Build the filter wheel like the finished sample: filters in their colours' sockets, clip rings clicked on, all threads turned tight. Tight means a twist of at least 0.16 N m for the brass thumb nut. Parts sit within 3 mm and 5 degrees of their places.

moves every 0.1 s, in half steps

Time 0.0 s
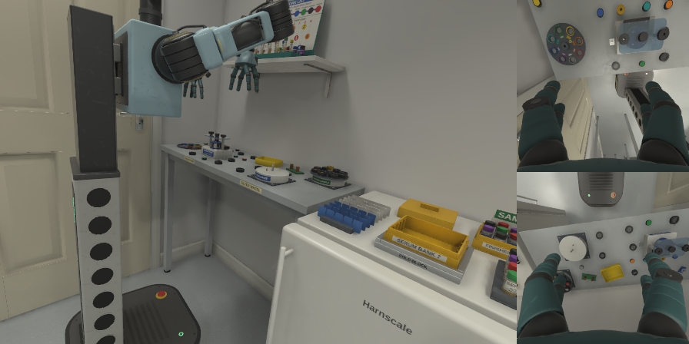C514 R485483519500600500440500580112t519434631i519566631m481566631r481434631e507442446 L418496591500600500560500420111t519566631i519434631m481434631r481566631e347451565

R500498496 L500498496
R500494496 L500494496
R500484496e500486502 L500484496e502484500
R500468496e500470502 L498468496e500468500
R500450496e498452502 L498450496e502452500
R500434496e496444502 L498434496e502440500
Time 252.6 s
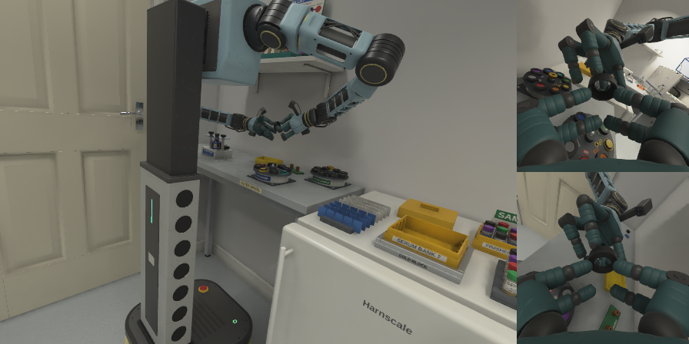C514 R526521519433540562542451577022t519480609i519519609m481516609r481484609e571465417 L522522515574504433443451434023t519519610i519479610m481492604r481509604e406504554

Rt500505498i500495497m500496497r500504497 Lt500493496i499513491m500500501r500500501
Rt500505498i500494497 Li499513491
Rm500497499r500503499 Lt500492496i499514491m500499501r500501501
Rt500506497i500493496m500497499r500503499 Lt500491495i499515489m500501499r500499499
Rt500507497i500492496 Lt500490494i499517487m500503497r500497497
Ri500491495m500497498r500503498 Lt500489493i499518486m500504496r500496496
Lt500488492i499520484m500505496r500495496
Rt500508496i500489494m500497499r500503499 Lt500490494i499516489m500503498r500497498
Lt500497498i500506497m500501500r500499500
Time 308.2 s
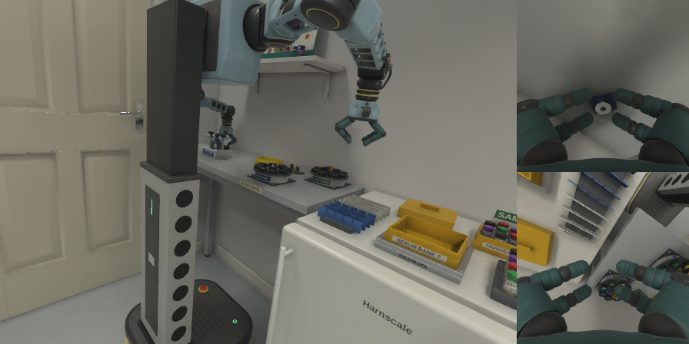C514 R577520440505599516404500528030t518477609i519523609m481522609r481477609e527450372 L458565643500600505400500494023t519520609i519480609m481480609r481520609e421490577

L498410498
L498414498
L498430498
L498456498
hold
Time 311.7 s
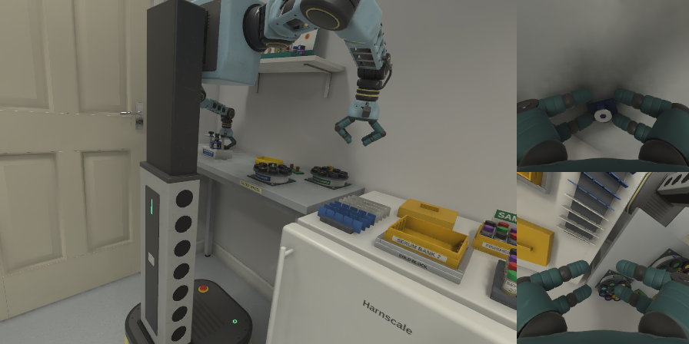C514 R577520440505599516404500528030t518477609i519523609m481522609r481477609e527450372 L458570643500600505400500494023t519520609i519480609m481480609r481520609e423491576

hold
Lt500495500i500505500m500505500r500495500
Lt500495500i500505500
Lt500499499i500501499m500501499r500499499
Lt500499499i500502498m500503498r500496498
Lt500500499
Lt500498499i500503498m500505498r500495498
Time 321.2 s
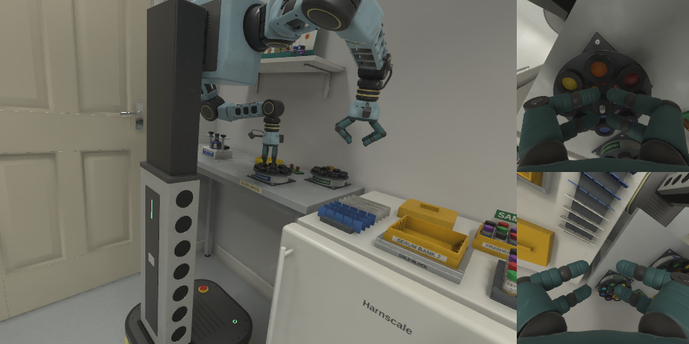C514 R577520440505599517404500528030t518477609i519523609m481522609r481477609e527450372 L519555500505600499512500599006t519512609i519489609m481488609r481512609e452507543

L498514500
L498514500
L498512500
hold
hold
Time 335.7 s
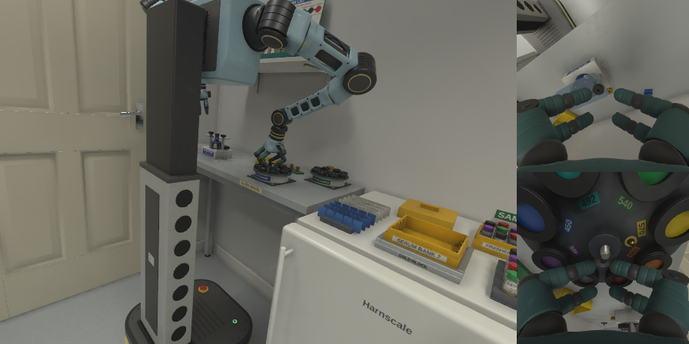C514 R519559512487595529408500461015t518484609i519515609m481516609r481485609e573469450 L433520592517598504477501597023t519520609i519480609m481480609r481520609e381410559

hold
hold
Rr500498502
hold
Rr500497502
Rm500500501
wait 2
R502502498504502502500r500497502
R502502498506502503500
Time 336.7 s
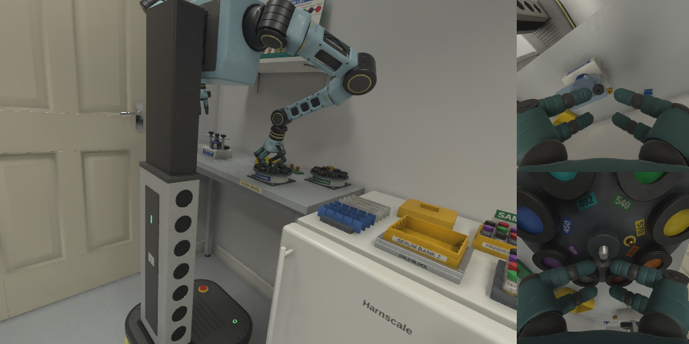C514 R519559512488594531407500462015t518484610i519515609m481516609r481485609e573469449 L433520592517598504477501597023t519520609i519480609m481480609r481520609e381410559

R502502498506502503500r500496502
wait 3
Rt500500499r500498501
hold
hold
Ri500499499m500498499r500501499
Rt500502499i500496498m500495497r500504497
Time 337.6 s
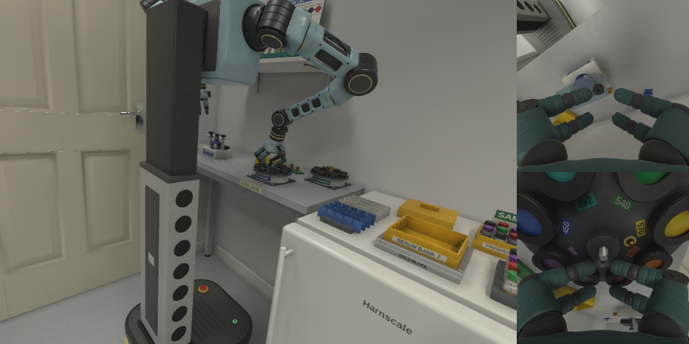C514 R519559512487593533407500463014t518485608i519515609m481516610r481484609e573469447 L433520592517598504477501597023t519520609i519480609m481480609r481520609e381410559

Rr500505497
Rt500502499
hold
Rt500503499
Ri500496498r500501500
Rm500499500
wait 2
R500498496
R500494496
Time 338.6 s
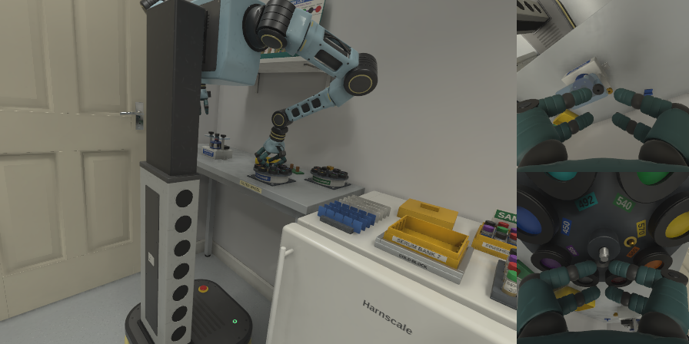C514 R519559512487594533407500463013t518485608i519514608m481510607r481489607e573470447 L433520592517598504477501597023t519520609i519480609m481480609r481520609e381410559

R500488498
R500482498
R500478498
R500476498
R500474496
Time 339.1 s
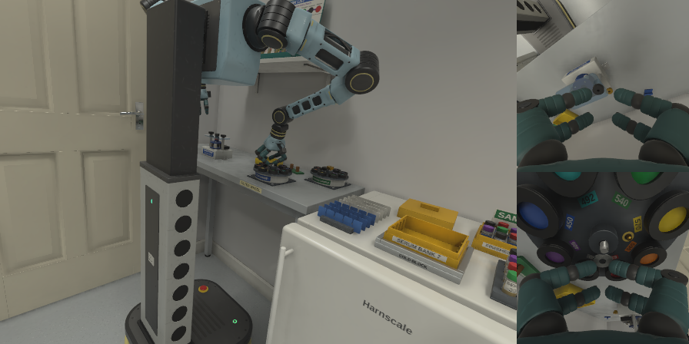C514 R519557512487593533407500463013t518486608i519514608m481510607r481489607e573468446 L433520592517598504477501597023t519520609i519480609m481480609r481520609e381410559

R502472494
R503474488
R507478481
R510484473
R512490469
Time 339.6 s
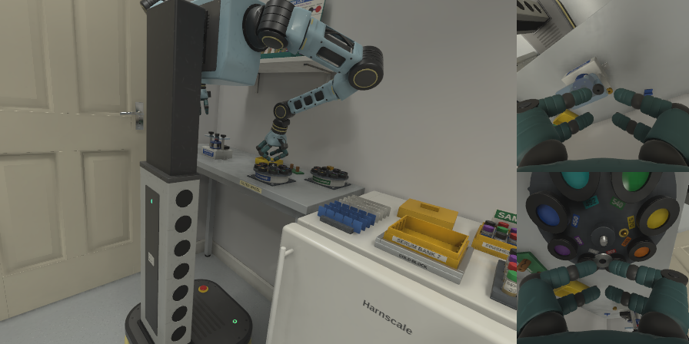C514 R519552510487593533407500463012t518486608i519514608m481510607r481489607e575465443 L433520592517598503477501597023t519520609i519480609m481480609r481520609e381410559

R512496469
R508500473
hold
hold
hold
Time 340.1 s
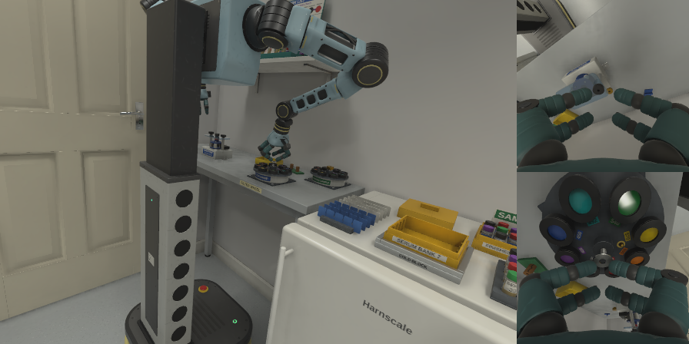C514 R521551505487593533407500463012t518486608i519514608m481510607r481489607e575464439 L433520592517598504477501597023t519520609i519480609m481480609r481520609e381410559

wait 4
R500502496
R500506494
R500508494
R500510496
hold
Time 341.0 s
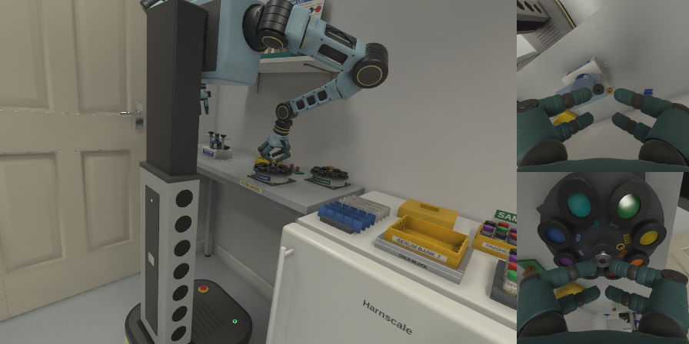C514 R521552505487593533407500463012t518486608i519514608m481510607r481489607e575465438 L433520592517598504477501597023t519520609i519480609m481480609r481520609e381410559

hold
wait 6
R498500498
R498502498
hold
R500502498
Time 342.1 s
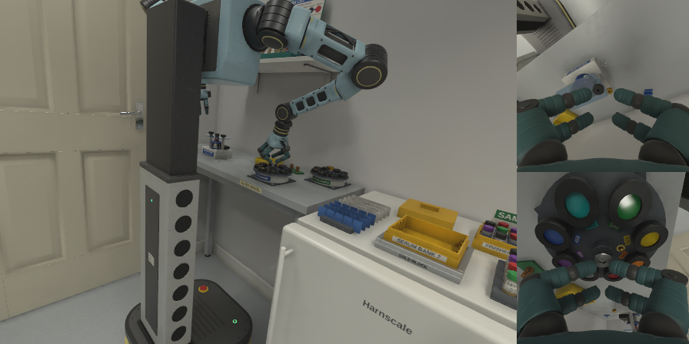C514 R521553505487593533407500463012t518486608i519514608m481510607r481489607e575465439 L433520592517598504477501597023t519520609i519480609m481480609r481520609e381410559

R500502498
R500504498
R500506498
R500508496
R500510496
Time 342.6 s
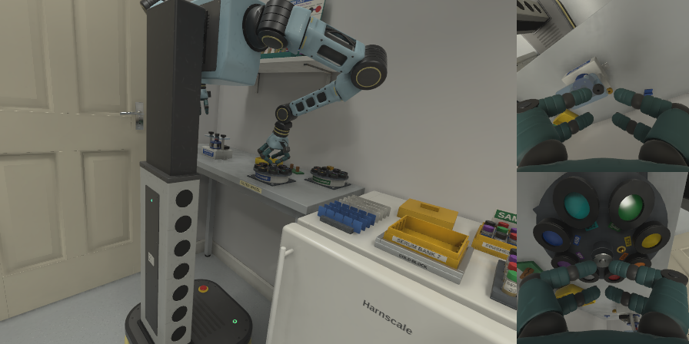C514 R521554505487593533407500463012t518486608i519514608m481510607r481489607e575466439 L433520592517598504477501597023t519520609i519480609m481480609r481520609e381410559

R500510496
hold
hold
hold
hold
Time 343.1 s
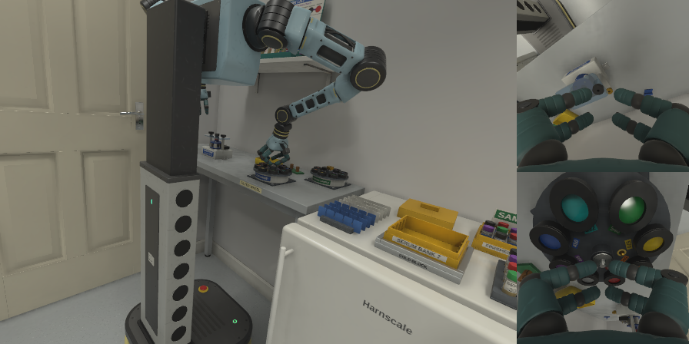C514 R521555505487593533407500463012t518485609i519514608m481510607r481489607e574466439 L433520592517598504477501597023t519520609i519480609m481480609r481520609e381410559

hold
hold
hold
Le492508499
Le479522494
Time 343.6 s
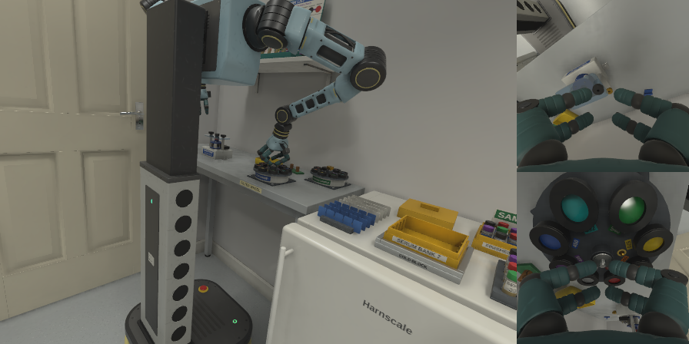C514 R521555505487593533407500463013t518486609i519514609m481510607r481489607e574466439 L433520592517598504477501597023t519520609i519480609m481480609r481520609e381410559

Le467536489
Le461546485
Le465544487
hold
hold
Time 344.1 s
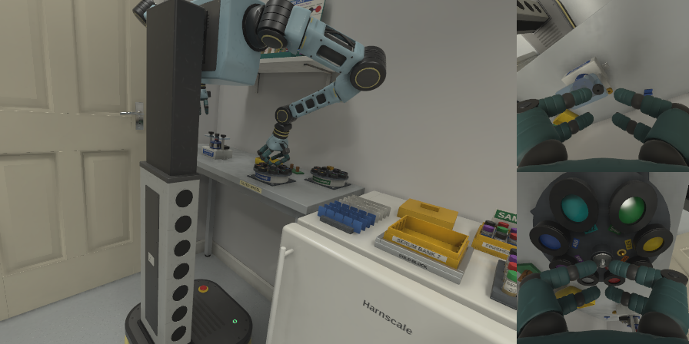C514 R521555505487593533407500463012t518485609i519514609m481510607r481489607e574466439 L433520592517598504477501597023t519520609i519480609m481480609r481520609e374417557

hold
hold
hold
Rt500502499i500498499 L509506509500488500500t500502500i500498500m500498500r500502500
Rt500501500i500499500 L520514524500472502500
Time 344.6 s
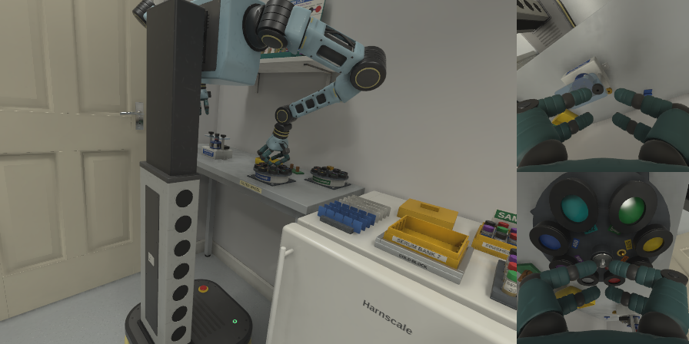C514 R521555505487593533407500463013t518485609i519514609m481510607r481489607e574466439 L433520592517598504476501597024t519520609i519480609m481480609r481520609e374418557

R500498498t500498500i500502500m500502500r500498500 L536528545500448502500
R502494498t500496500i500504500m500504500r500496500 L549540558500428502500
R510482495t500495500i500505500m500507500r500494500 L559550561500408502500
R523472490500502500500i500504500m500507501r500494501 L565552559498396504500
R550464478500506498500i500503500m500506502r500495502 L568548553498388504500
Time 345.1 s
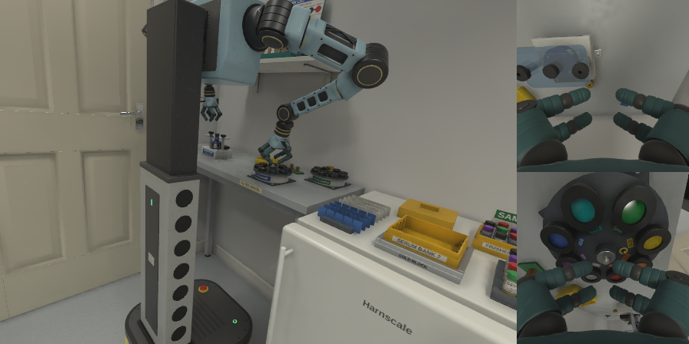C514 R523553504487594533407500464022t518481609i519519609m481517607r481483607e575465438 L443529604511599509430501571027t519522609i519478609m481478609r481522609e378431569

R577460466498510498500t500499500 L568544547498386502500
R602462452496516498500e498450398 L567540539498384502500
R616462442494520498500r500498501e486456381 L565536533498384502500
R623460434494522498500e471464370 L562534527498384502500
R625458430494522498500m500501500 L558532523496384500500
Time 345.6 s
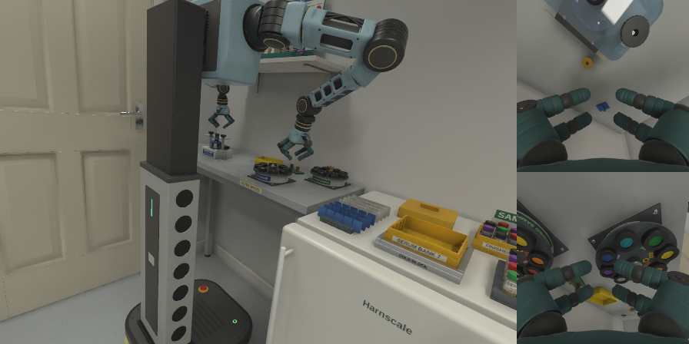C514 R541546496491594532404500473024t518480609i519520609m481519609r481480609e574456419 L454536611501599511401500510027t519522609i519478609m481478609r481522609e387453579

R620454424494524498500 L554532518496384500500
R616450420492526499500 L551532514496384498500
R612446417492528499500 L547532510496384498500e561562515
R605442411490530499500 L545532508498386496500
R597438406490530499500 L539534505498386496500
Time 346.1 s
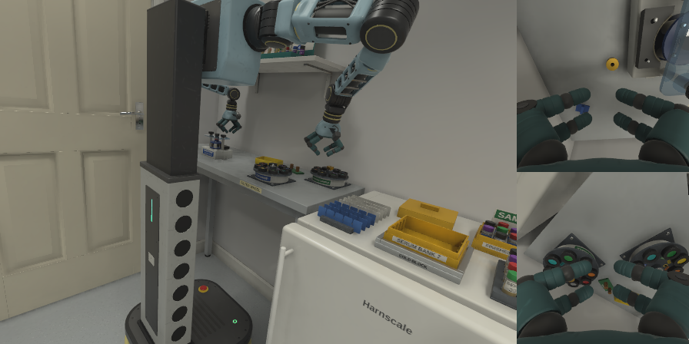C514 R565535479497596528400500492024t518480609i519520609m481520609r481480609e563450397 L465543614494600505426499432027t519522609i519478609m481478609r481522609e399468583

R588434401490532499500 L534538501498386494500
R578430393490532499500 L526542496498386494500
R565430386490534499500e410502427 L519546492500384494500
R547434384490534501500e406506433 L511552487500384494500
R529442383490532501500 L504560480501386492500
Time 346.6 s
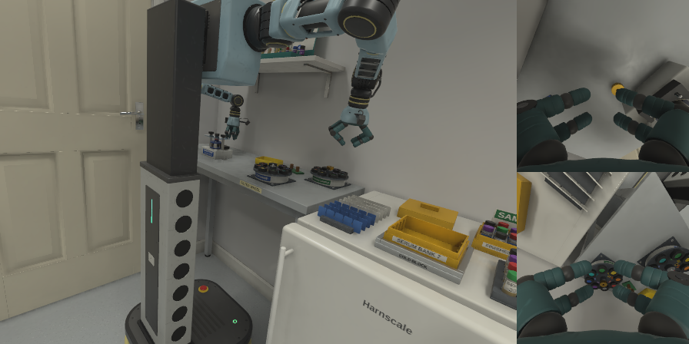C514 R579523459503597522401500513024t518480609i519520609m481520609r481480609e546449381 L470552613496600500494499400027t519522609i519478609m481478609r481522609e405475582

R511456391490528501500 L496570474501394492500
R496470402492524501500 L490576471502406494500
R485486419492518501500 L488570473502428496500
R481498437494514500500 L488558479502452498500
R485508459 L491538487502474498500
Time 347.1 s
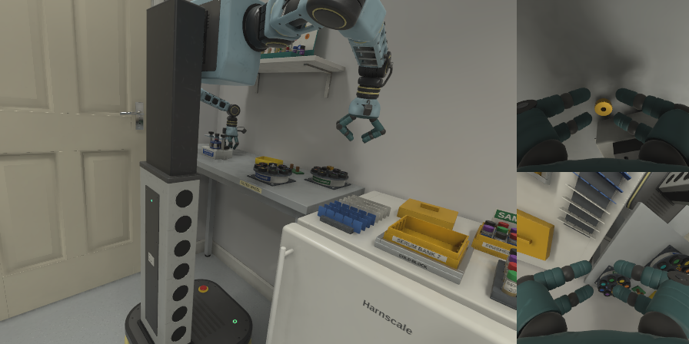C514 R578518443505598518404500526024t518480609i519520609m481520609r481480609e530449373 L469564609499600499543500410027t519522609i519478609m481478609r481522609e405481579

R488512475e477504494
hold
R496506494
hold
hold
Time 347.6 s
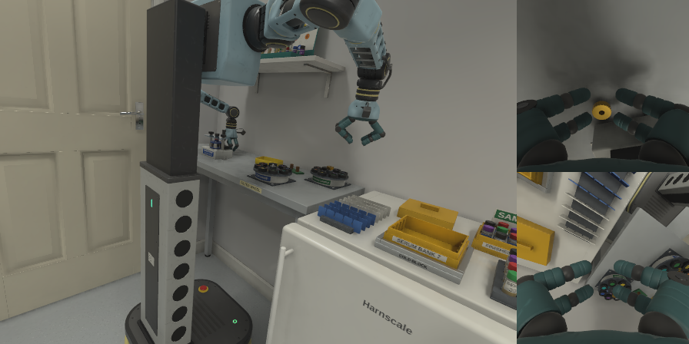C514 R577520440505598517404500528024t518480609i519520609m481520609r481480609e527450372 L468567608500600500548500412027t519522609i519478609m481478609r481522609e404482578

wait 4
R496498498 L498498500
hold
hold
hold
L494508498
L492516499
L492516499
hold
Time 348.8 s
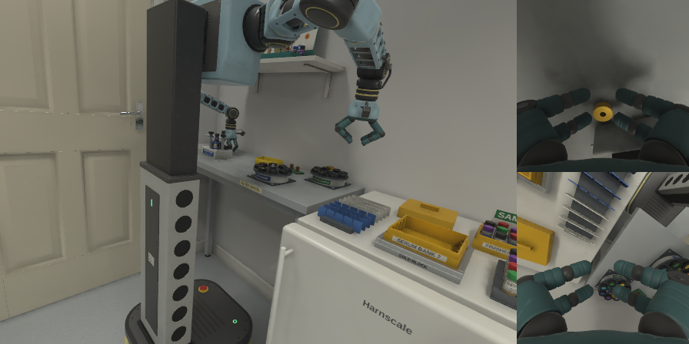C514 R577520440505598517404500528024t518480609i519520609m481520609r481480609e527450372 L467568608500600500548500412027t519522609i519478609m481478609r481522609e404483578

hold
hold
hold
Lt500494500i500506500m500505500r500495500
Lt500490500i500510500
Lt500495500i500505500m500505500r500495500
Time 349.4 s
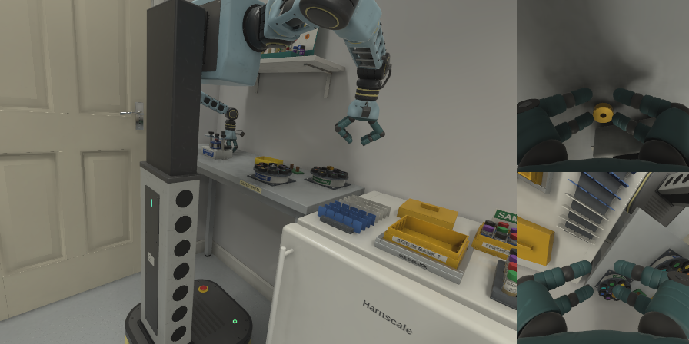C514 R577520440505598517404500528024t518480609i519520609m481520609r481480609e527450372 L467569608500600500548500412022t519519609i519481609m481480609r481520609e404483578

Lt500495500i500505500m500500499r500500499
Lt500499498i500503497m500504497r500496497
Lt500498498i500504497m500505497r500495497
Lt500498499m500506498r500494498
L498500498i500502499
Lt500499500i500502499m500505498r500495498
Lt500498499i500503499m500506497r500494497
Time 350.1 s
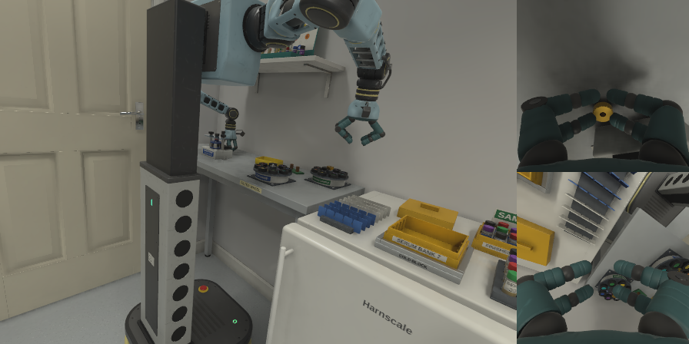C514 R577520440505598517404500528024t518480609i519520609m481520609r481480609e527450372 L467568608500600500548500412005t519511607i519490606m481484608r481517609e404483578

Lt500498499i500503499m500507497r500493497
Lt500498499i500503499m500508496r500492496
Lt500498499i500503499r500491496
Li500503499m500509495r500491495
Lt500498499i500502499m500510495r500490495
L498500498i500502499m500510494r500489494
L498496498i500502498m500511494r500489493
L498488498t500499499m500512493r500488493
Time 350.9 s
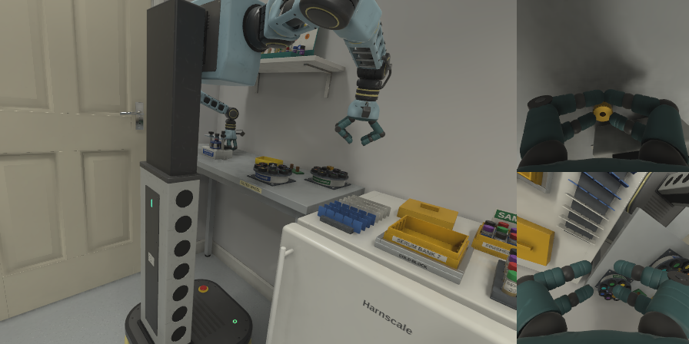C514 R577520440505598517404500528024t518480609i519520609m481520609r481480609e527450372 L467568608500600500548500412000t519508606i519494605m481484609r481516609e404483578

L498480500t500498499i500503498m500512492r500488492
Lt500501500i500499501m500508495r500492495
R498500498 L498488498t500504502i500494503m500503498r500497498
L498494498t500504504i500494505m500505500r500494500
Lm500506500
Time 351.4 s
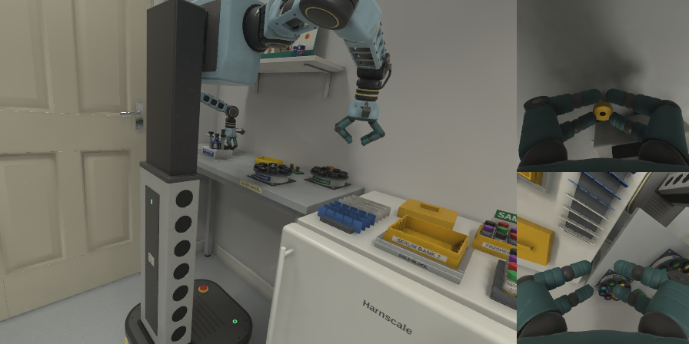C514 R577520440505598517404500528024t518480609i519520609m481520609r481480609e527450372 L467566608500600500548500412005t519511608i519490608m481484610r481516610e403482578

Lm500507499r500492499
Li500499501m500508497r500492497
Lm500509496r500491496
Lm500510495r500491495
L500496498m500511494r500490494
L504486496r500489493
L511474491m500512493r500488492
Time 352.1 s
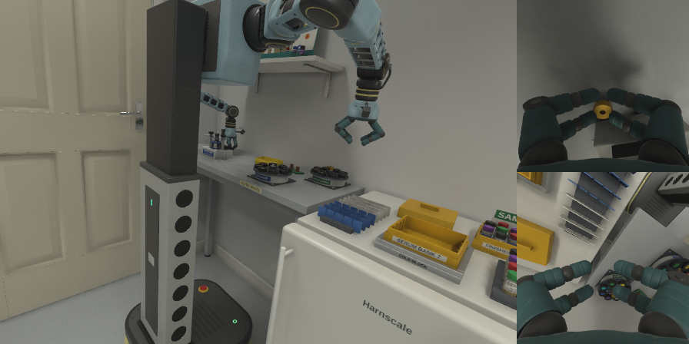C514 R577520440505598517404500528024t518480609i519520609m481520609r481480609e527450372 L467565608500600500548500412007t519512610i519489609m481484613r481516613e403481578

L528460476500502500500m500513492r500488491
L547452456500504500500m500513491r500487490e513494509
L569448430500506500500m500514490
L581450409500508500500m500514489r500486489
L588454393500508500500m500515488r500485488
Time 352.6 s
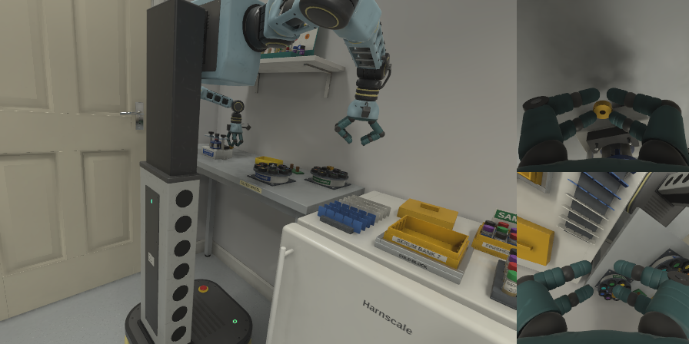C514 R577520440505598517404500528024t518480609i519520609m481520609r481480609e527450372 L476557599500600500546500411007t519512610i519489609m481484613r481516612e406481579

L589458382500510500500m500516487r500485487
L586462377500510500500m500516486r500484486
L584466373500510500500m500517486
L580468369498510500500m500517485r500483485
L577472367498510500500m500518484r500482484e581538479
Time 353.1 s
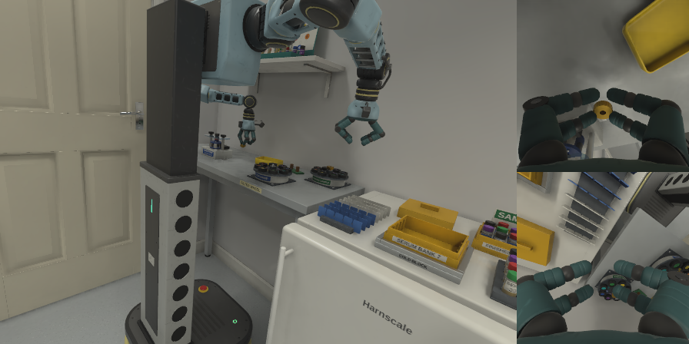C514 R577520440505598517404500528024t518480609i519520609m481520609r481480609e527450372 L492551578500600500540501409007t519512610i519489609m481484612r481516612e417489577

L573474366498508500500e584536475
L571476364500508498500m500519483r500481483e590536471
L569478362500510498500m500519482r500481482
L567480360500510498500r500480482
L565482358500510500500m500520481r500480481
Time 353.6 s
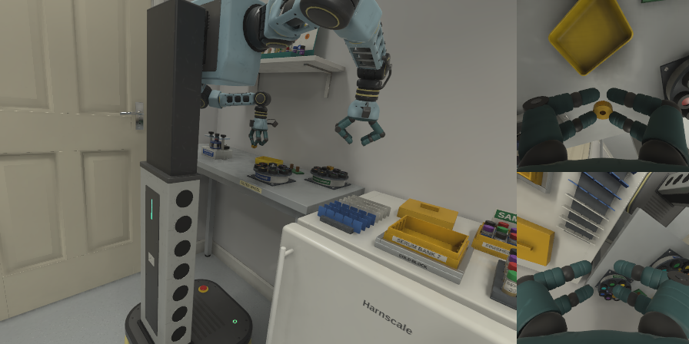C514 R577520440505598517404500528024t518480609i519520609m481520609r481480609e527450372 L507546549500600500534500406007t519512610i519489609m481484612r481516611e434496571

L563484358500510500500m500521480r500479480
L561488359498510500500
L559492359498510498500m500521479r500478479e594512428
L555496363498508498500m500522478r500478478e588506427
L552500371500508498500m500522477e582502427
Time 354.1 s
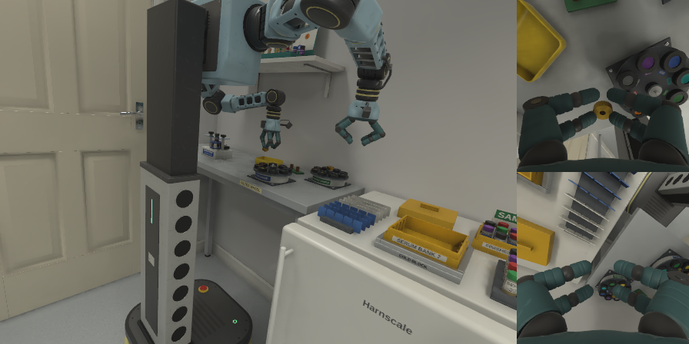C514 R577520440505598517404500528024t518480609i519520609m481520609r481480609e527449372 L519544522499600500528500404007t519512610i519489609m481484612r481516611e453500558

L545508386m500523477r500477477
L538514403500506498500m500523476r500477476
L530520423r500476476
L521524442498504498500m500524475r500476475
L513524463r500475475
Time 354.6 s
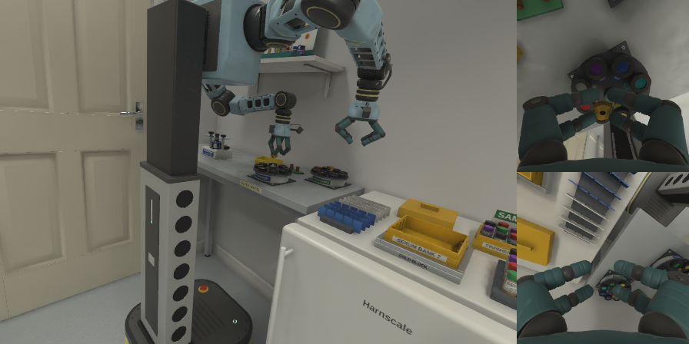C514 R577520440505598517404500528024t518480609i519520609m481520609r481480609e527450372 L527547504499600500525500403007t519512610i519489609m481484611r481516611e464501545

L504520480m500525475
L501514490m500525474r500475474
Lr500474474
Lm500526474
hold
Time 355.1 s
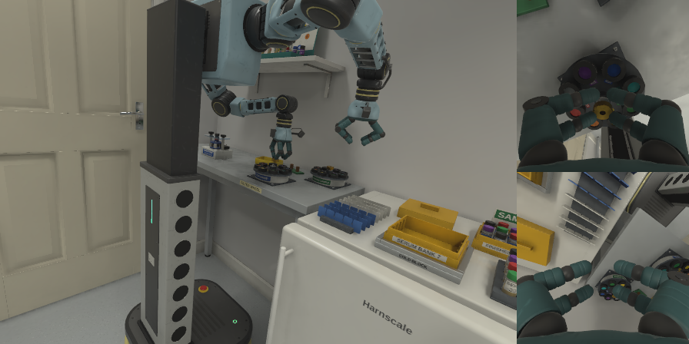C514 R577520440505598517404500528024t518480609i519520609m481520609r481480609e527450372 L528550501500600500524500403007t519512610i519489609m481484612r481516611e464501543

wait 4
L496498500
L496498502
hold
hold
L496498500
hold
hold
hold
L494500498
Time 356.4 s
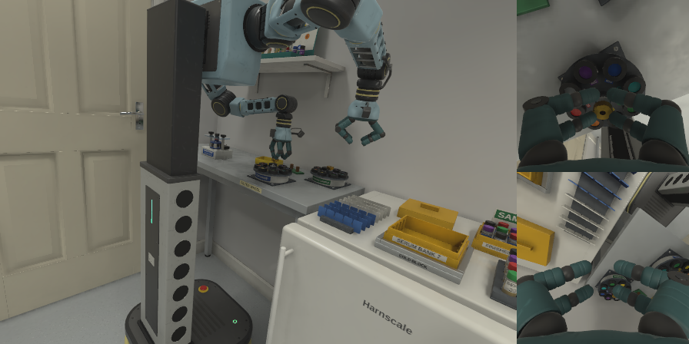C514 R577520440505598517404500528024t518480609i519520609m481520609r481480609e527450372 L528550501500600500524500403007t519512610i519489609m481484612r481516611e464501543

L490502497
L488504497
L490508497
L494512498
L496514500
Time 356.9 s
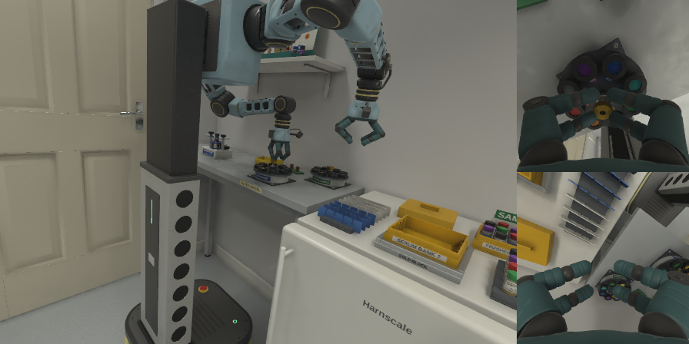C514 R577520440505598517404500528024t518480609i519520609m481520609r481480609e527450372 L527551501500600500524500403007t519512610i519489609m481484612r481516611e463502543

L498514500
hold
L498498500
L496498498
hold
hold
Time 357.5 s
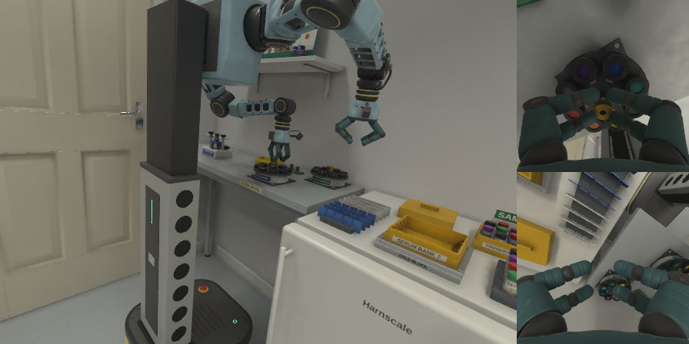C514 R577520440505598517404500528024t518480609i519520609m481520609r481480609e527450372 L527552501500600500524500403007t519512610i519489609m481484611r481516612e463502543

hold
hold
L496498498500502498500
L496500496502516500500
L498500494502532500500
L497500490500558500500
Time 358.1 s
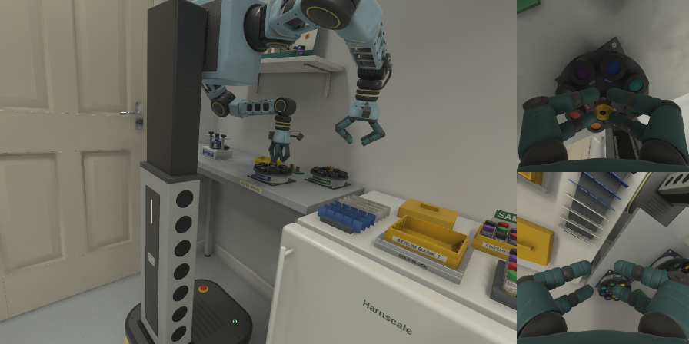C514 R577520440505598517404500528024t518480609i519520609m481520609r481480609e527450372 L527552500499600500515500401007t519512610i519489609m481484611r481516612e464501543

L497502486500582500500
L495502482500608500500
L490502481500626500500e528470524
L486502481500636500500e528466526
L484502481500642500500e526466528
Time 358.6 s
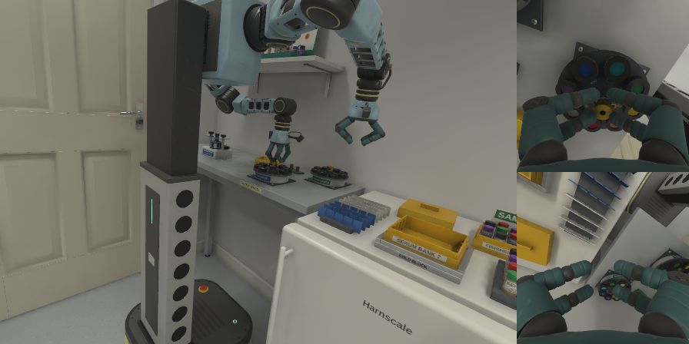C514 R577520440505598517404500528024t518480609i519520609m481520609r481480609e527450372 L526552498500600501445501417007t519512610i519489609m481484611r481516612e468497547

L481502484500644500500e522466526
L477502486500644500500e520468526
L475502490500644502500e518466527
L473502494500644502500e518466527
L474502498500644502500
